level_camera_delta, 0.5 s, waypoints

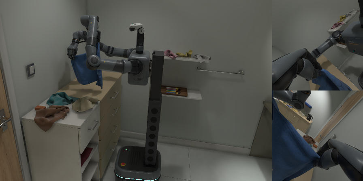R -525 478 1842, -2 99 -14, -26 -14 -96, 0, tips 17 38 125, 24 53 125, 6 53 127, -13 48 121. L -307 320 1805, 5 99 13, -35 14 -92, 0, tips 15 -40 124, 24 -50 125, 6 -52 125, -13 -48 121. Base. Camera 1735, 2 38 92, 100 -5 0

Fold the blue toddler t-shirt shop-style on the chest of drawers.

R462471476498503518500t503527490i499486494m500489495r500500500 L480502471500492501500t508461478i498523488m500511494r500500500 B500500500
